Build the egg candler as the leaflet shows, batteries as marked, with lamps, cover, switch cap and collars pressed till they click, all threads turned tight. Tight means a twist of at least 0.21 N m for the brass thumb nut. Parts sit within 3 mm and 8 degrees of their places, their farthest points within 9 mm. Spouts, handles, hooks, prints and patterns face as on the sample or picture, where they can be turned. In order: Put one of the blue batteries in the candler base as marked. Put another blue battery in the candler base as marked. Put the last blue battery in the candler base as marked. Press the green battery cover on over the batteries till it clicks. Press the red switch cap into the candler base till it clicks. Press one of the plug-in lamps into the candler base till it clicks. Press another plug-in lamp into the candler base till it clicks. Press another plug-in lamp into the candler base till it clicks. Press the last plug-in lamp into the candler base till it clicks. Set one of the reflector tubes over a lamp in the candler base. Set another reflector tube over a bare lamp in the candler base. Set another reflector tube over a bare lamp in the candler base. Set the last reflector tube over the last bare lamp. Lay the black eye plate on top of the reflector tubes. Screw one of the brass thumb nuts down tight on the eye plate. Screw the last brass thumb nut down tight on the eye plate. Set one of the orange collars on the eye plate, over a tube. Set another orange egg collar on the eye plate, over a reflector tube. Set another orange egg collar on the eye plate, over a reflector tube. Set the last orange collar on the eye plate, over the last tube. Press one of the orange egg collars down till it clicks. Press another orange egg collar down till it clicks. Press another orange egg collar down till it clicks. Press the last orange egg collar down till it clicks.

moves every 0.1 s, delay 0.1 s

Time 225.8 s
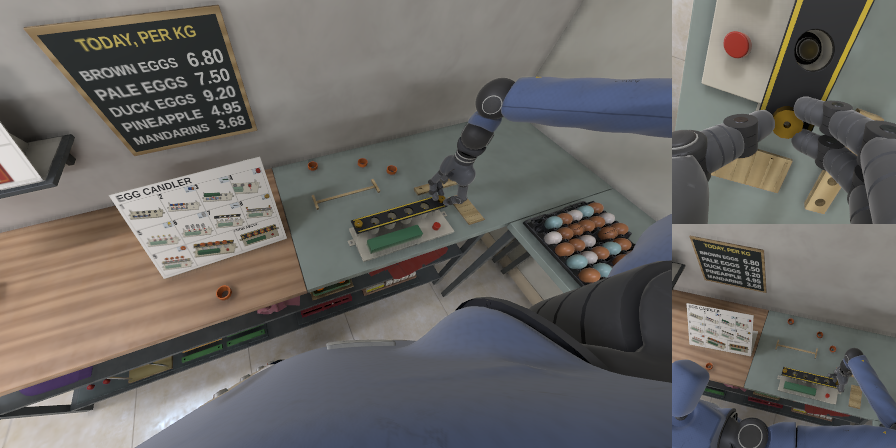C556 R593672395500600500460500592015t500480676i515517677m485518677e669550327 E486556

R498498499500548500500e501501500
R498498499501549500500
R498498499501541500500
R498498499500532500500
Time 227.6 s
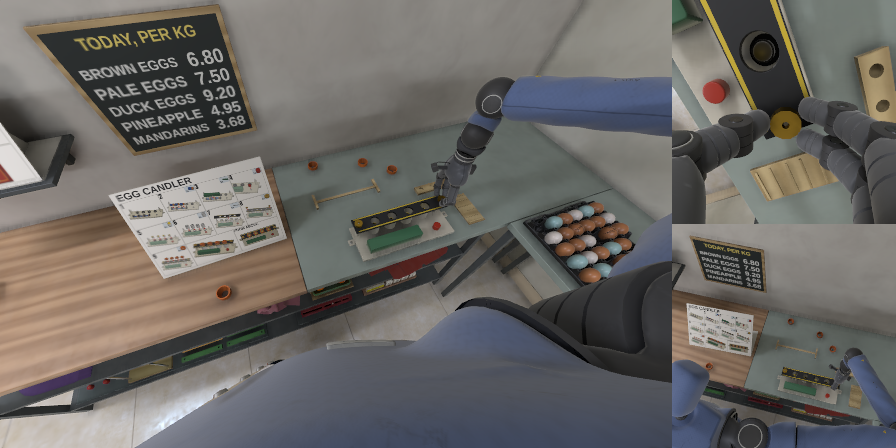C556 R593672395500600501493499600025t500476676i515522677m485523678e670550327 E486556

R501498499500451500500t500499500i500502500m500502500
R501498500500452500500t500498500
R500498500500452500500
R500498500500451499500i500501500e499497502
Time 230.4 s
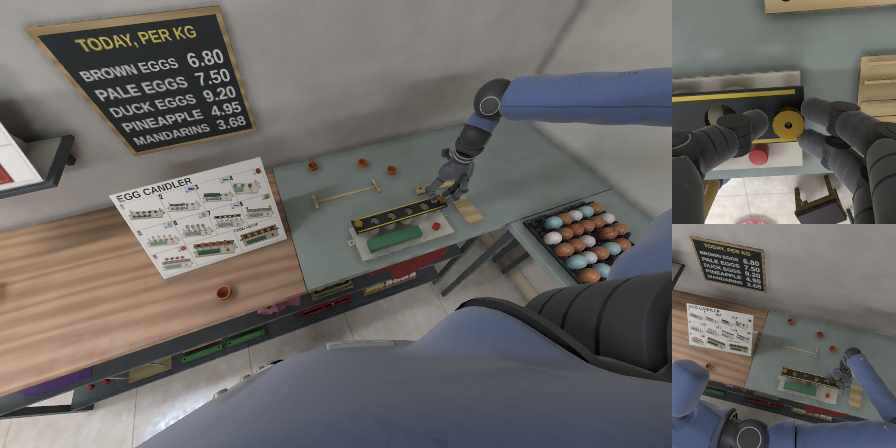C556 R592672395500600501593500537023t500477676i515522678m485522678e668543329 E486556

R499498498500480500500t500501500i500499500m500499500
R499498499500501500500t500505499i500497499m500496499
R499499500500520500500t500508497i500494498m500493497
R499499500500536500500t500509497i500493498m500492497e498502502
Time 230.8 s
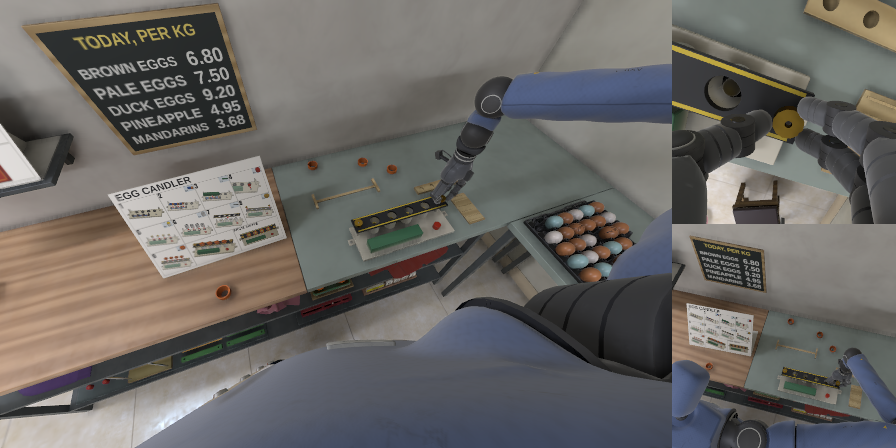C556 R592671395500600501585500552019t500480676i515520677m485521678e668543329 E486556

R499498500500545500500t500509497i500493498m500491497
R499498500500548500500
R499498500500548500500e500503500
R499498500500549499500
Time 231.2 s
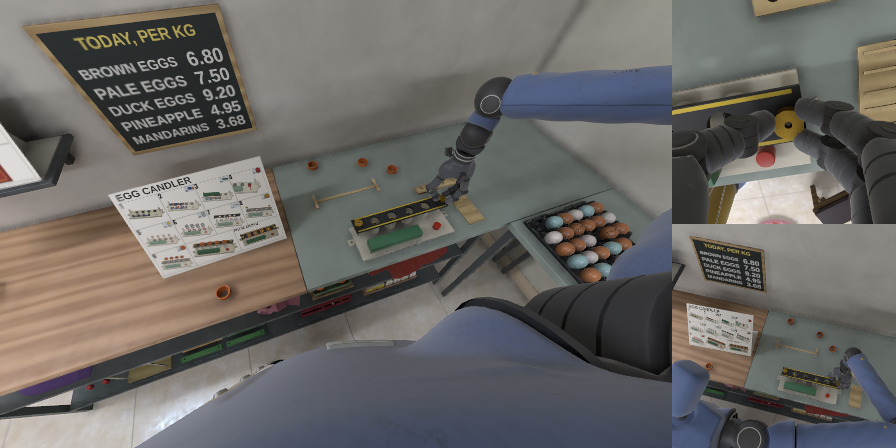C556 R592672395499600500600501491015t500481675i515518677m485520677e668544329 E486556

R499498500500549499500
R499498500501549500500i500493498
R500498500501549500500e501503498
R500498500500548500500
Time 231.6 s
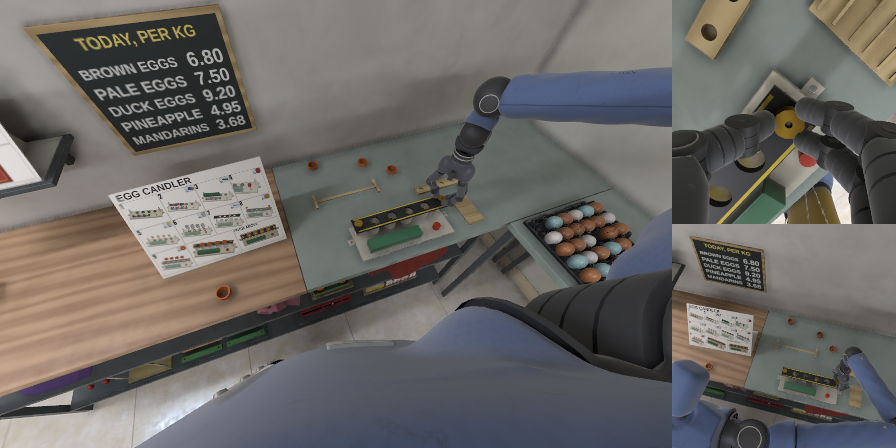C556 R593672396500600501569501428015t500482675i515518677m485520677e668545329 E486556

R500498500500549500500
R500498499500549500500e502502498
R500498499500549500500
R500498499500548500500
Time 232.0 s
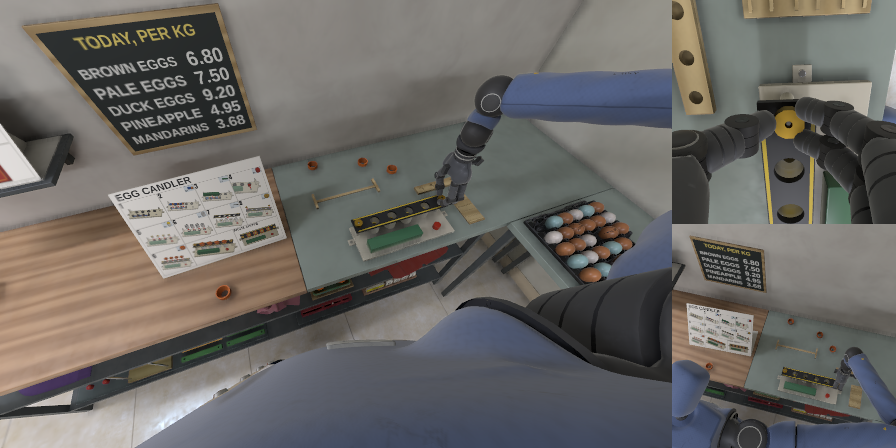C556 R593672396500600500514500401015t500482675i515518677m485519677e668546329 E486556

R500498499500548500500e501502498
R500498498500548500500
R499498498500549499500
R499498498500548499500
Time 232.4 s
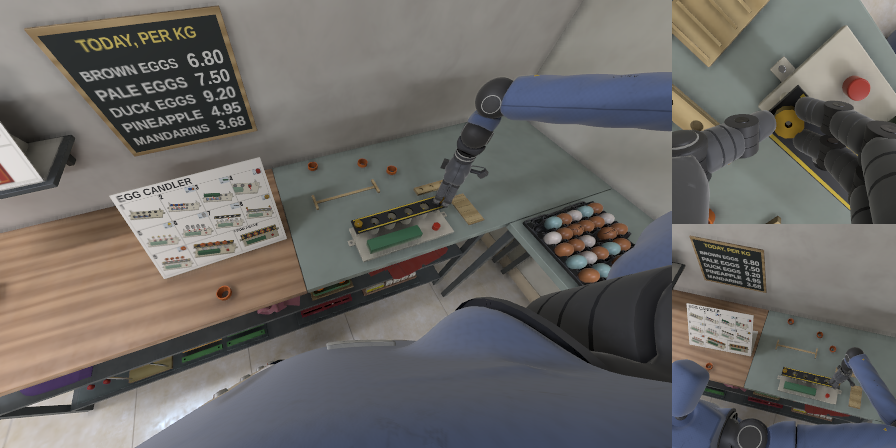C556 R594673396500600500439500421015t500481675i515518677m485519677e669548328 E486556

R499498498501548500500
R499498498501549500500
R499498498500548500500
R499498499500548500500
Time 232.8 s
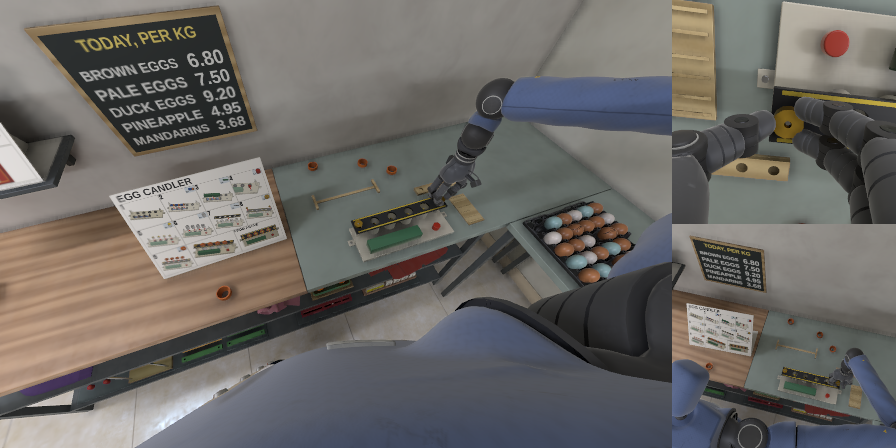C556 R594673395500600500402500480015t500481675i515518677m485519677e669550327 E486556

R499498498500548500500
R498498498501548500500
R498498498501548500500e501496501
R498498499500549500500
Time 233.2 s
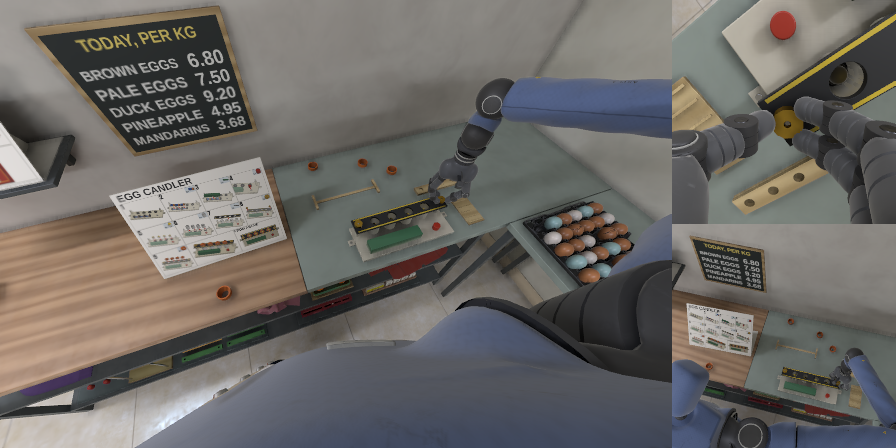C556 R594673395500600501412500548015t500481676i515518677m485519677e670550327 E486556

R498498499500549500500
R498498498501549500500e502502499
R498498499501549500500
R498498499500548500500i500495498m500494498
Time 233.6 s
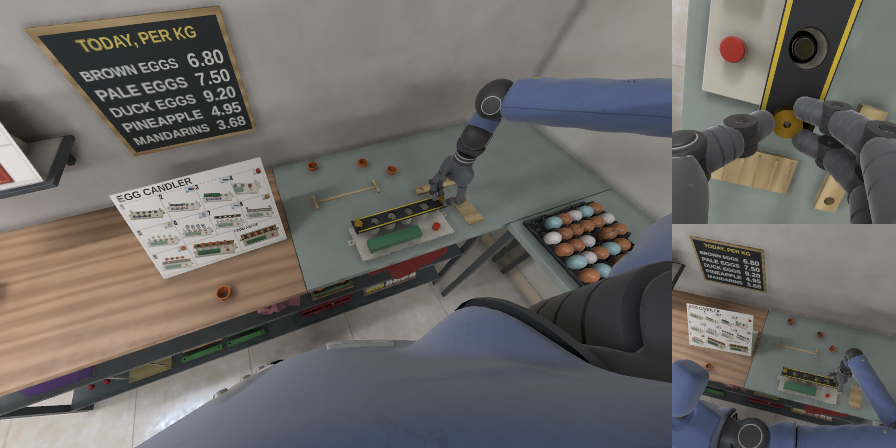C556 R593672395500600501465499594015t500480676i515517677m485518677e669550327 E486556

R498498499500548500500
R498498499501543500500e501500500
R498498499501533500500
R498498499500521500500
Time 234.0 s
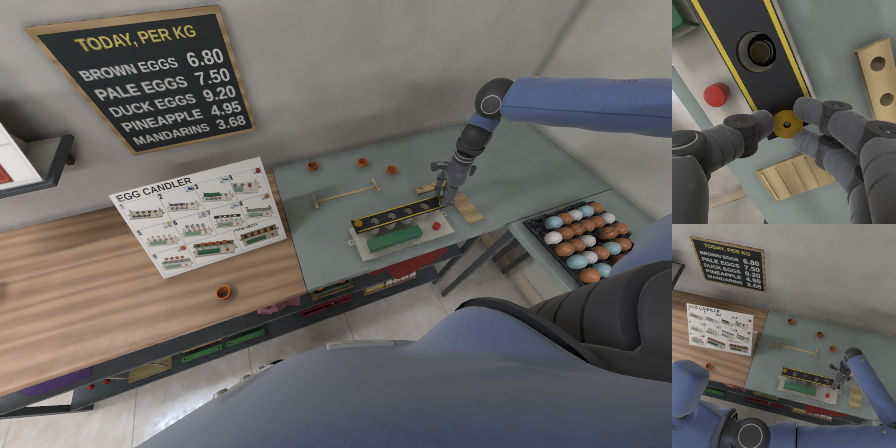C556 R593672395500600501529499596015t500481676i515517677m485518677e669550327 E486556

R499499499500509500500
R499498499t500507497i500496498m500495499
Rt500506498i500497499m500497499
R499498499500500500500
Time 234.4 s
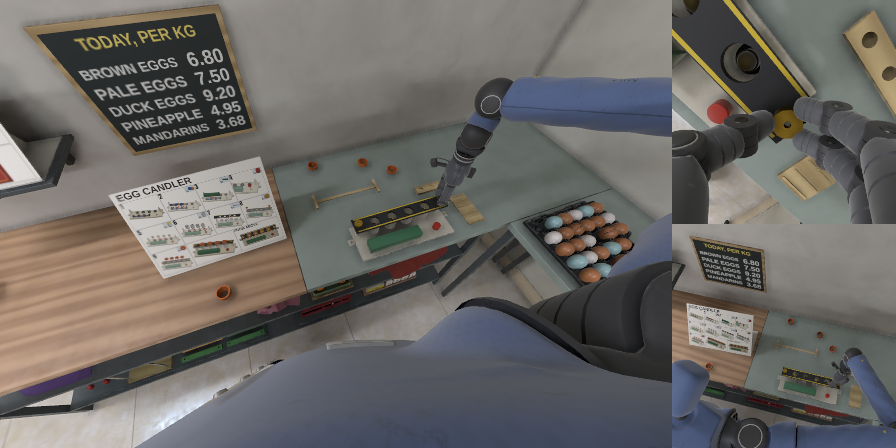C556 R593672395500600500541500591015t500481676i515518677m485519678e669550327 E486556

Rt500503499i500498499m500498499
R499498499500499500500t500500499i500499500m500499500
R499498499500493500500t500498500i500501500m500501500
R500498499500484500500t500497500i500503500m500503500
R500499499501473500500t500496500i500504500m500504500
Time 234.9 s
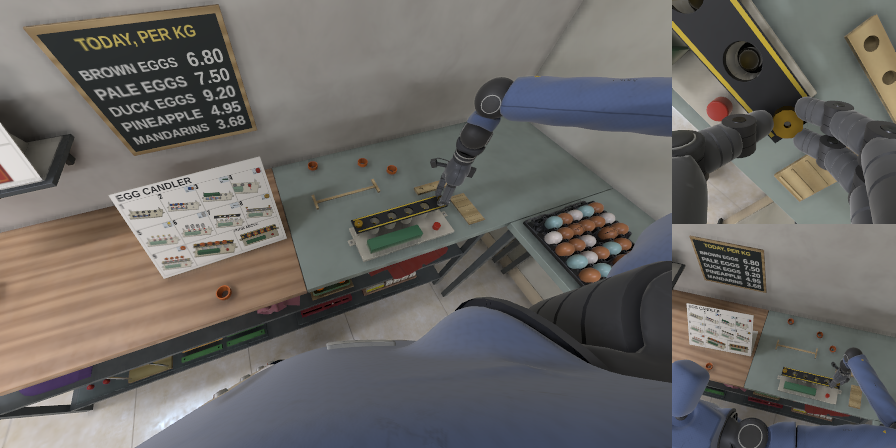C556 R593672395500600500531500595019t500478676i515519677m485520678e669550327 E486556

R500499499500462500500m500504500
R501498498500454500500e501498500
R501498499500453500500t500499500i500502500
R501498499500452500500t500498501i500502500m500501500
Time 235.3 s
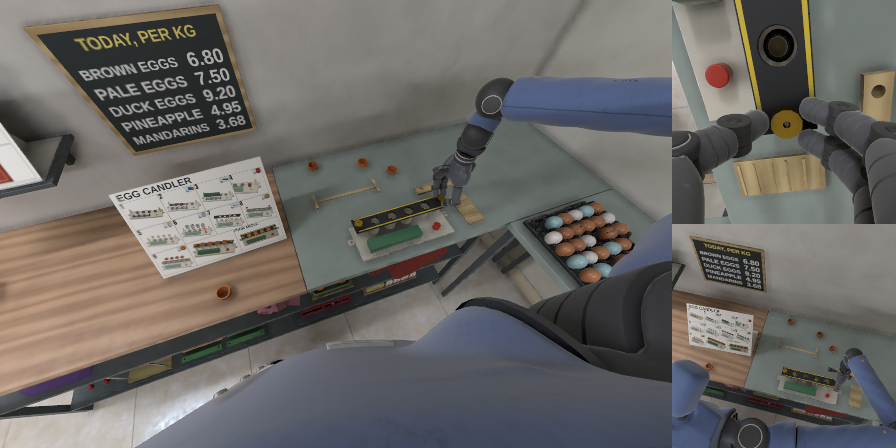C556 R593672395500600501470499595026t500475676i515523677m485524678e670550327 E486556

R501499499500452500500i500502500m500501500e501500500
R500499499500452500500i500502501
R500499500500452500500
R500498500500452500500t500499500e500498501
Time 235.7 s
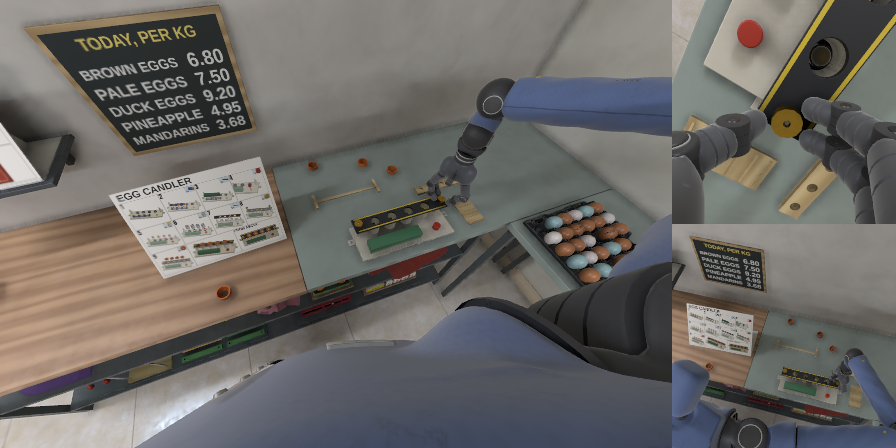C556 R594672395500600500415499553029t500474676i515525678m485525678e670550327 E486556

R500498500500452500500
R499498500500452500500
R499499500500452500500
R499498501500452500500
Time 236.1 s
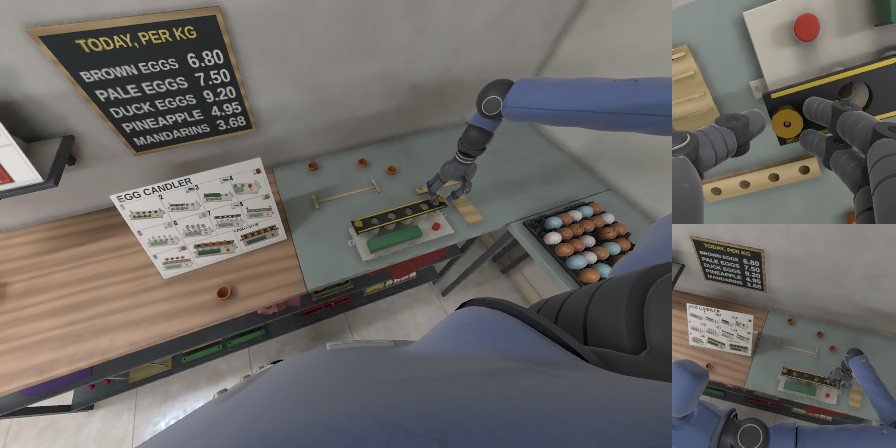C556 R594673396500600500401500485030t500473676i515525678m485525678e669550327 E486556

R499498501500452500500
R498498500500452500500
R498498499500451500500
R498499499501451500500
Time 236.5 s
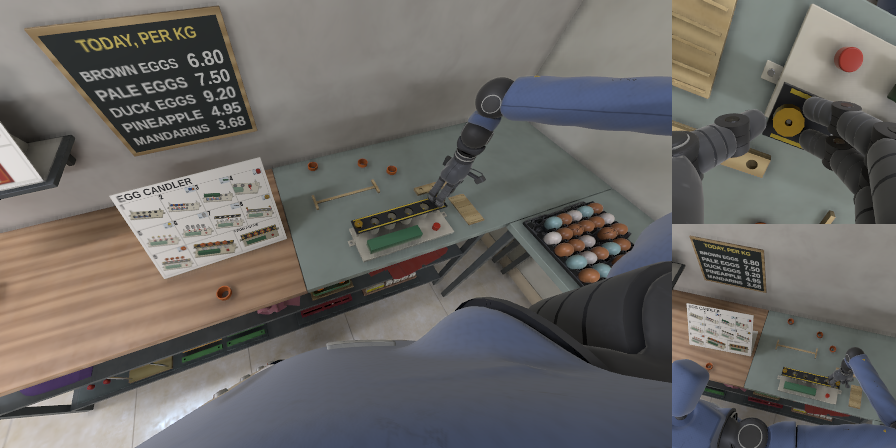C556 R594673396500600500428500431030t500473676i515525678m485525678e669550328 E486556

R498499499501451500500
R498498499500450500500
R498498499500449500500
R497498499500450500500
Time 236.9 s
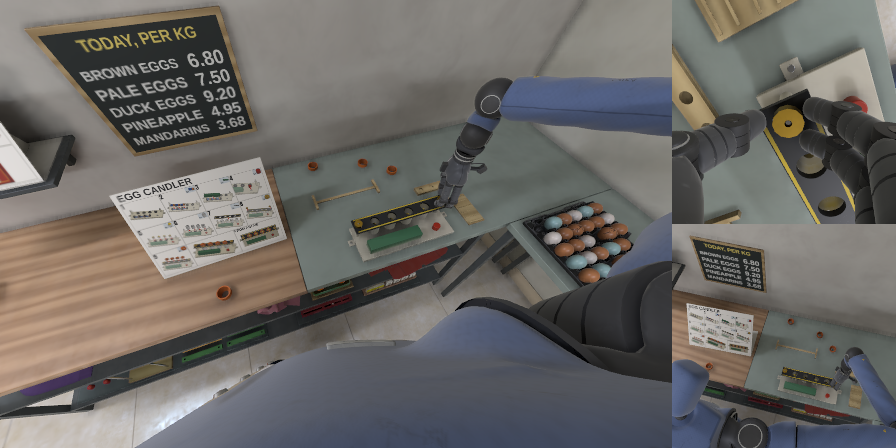C556 R593673396500600500502500400030t500473676i515525678m485525678e669550328 E486556

R497498499500450500500
R498498499500449500500
R498498498500449500500
R498498497500449500500
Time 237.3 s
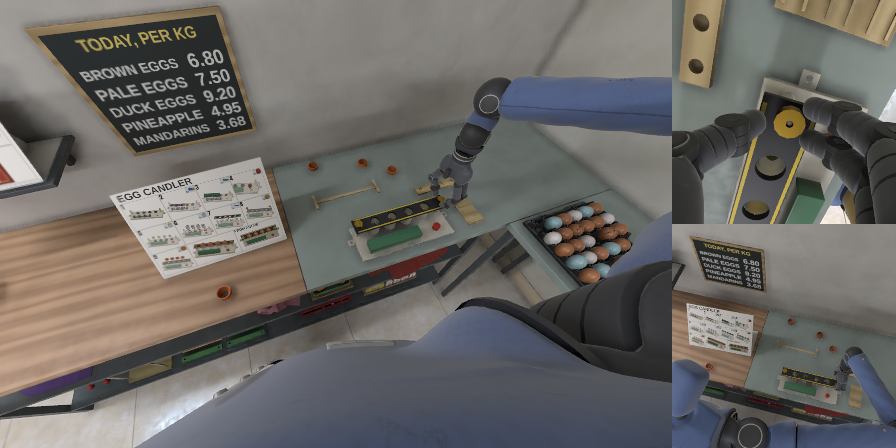C556 R593673396500600500569500427030t500473676i515525678m485525678e669551328 E486556

R498499497500450500500i500498500
R499499497500450500500t500505500i500494500m500495500
R499499497500449500500
R499498497500455500500i500494500
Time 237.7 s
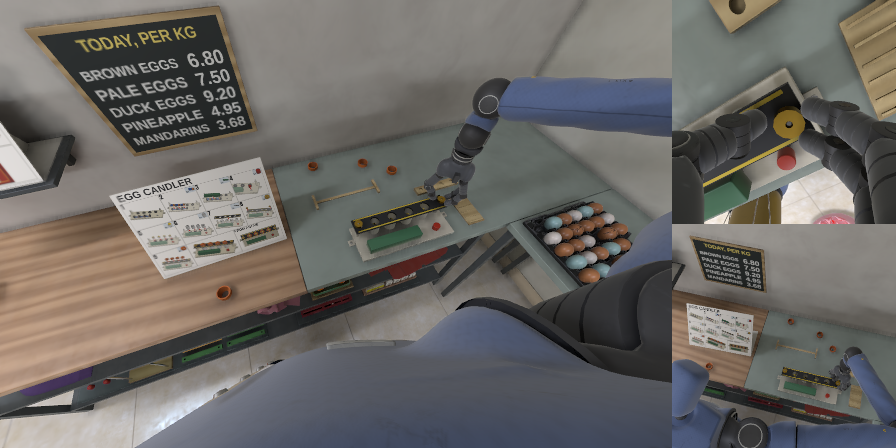C556 R592673395500600500600500492023t500476676i515522679m485522678e669551328 E486556

R499498498500466500500t500505500i500499499m500501500
Rt500502500i500498499m500499500e496477505
R499499499500505500500t500507497i500493497m500494498
R499498500501524500500t500516493i500484495m500485495
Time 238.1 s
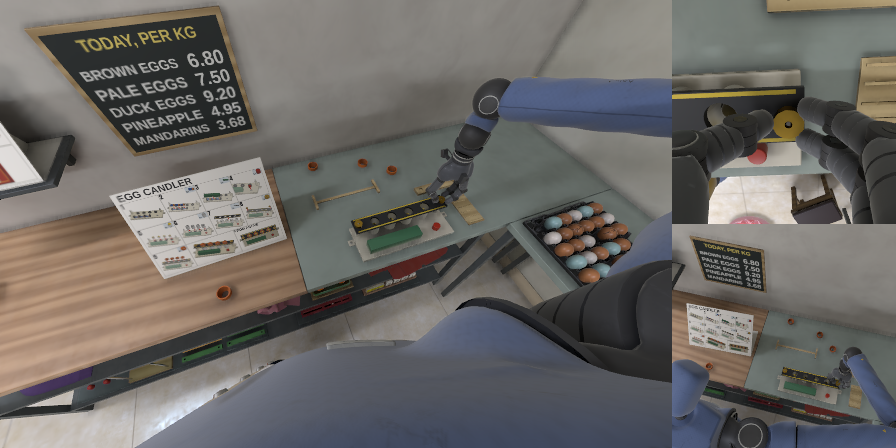C556 R592673395500600500598500518018t500480676i515520678m485521678e669551328 E486556

R499498500501538500500t500520490i500481493m500482493
R499498500500546500500t500521490i500482493m500482493
R499498500500550500500t500523489i500481492m500481492
R500497500500550500500t500527486i500477490m500478491
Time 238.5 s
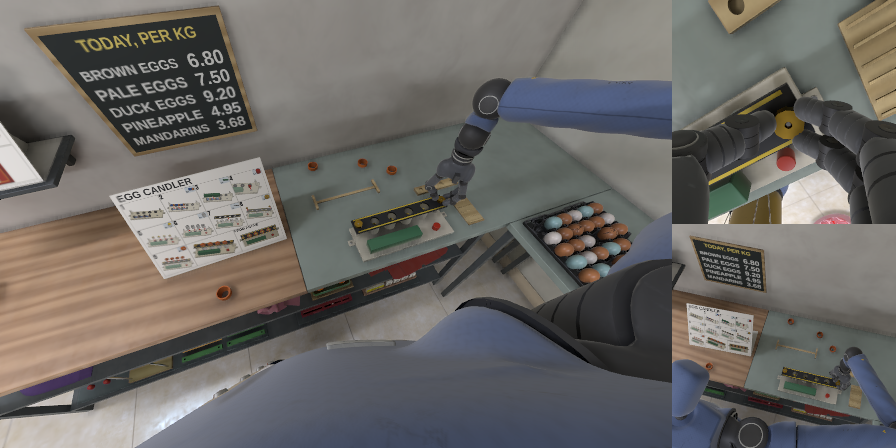C556 R592673396500600500590500457014t500482675i515518677m485519677e669553328 E486556

R500497500501551500500
R500498500501550500500
R500497499500551500500
R500497499500551500500
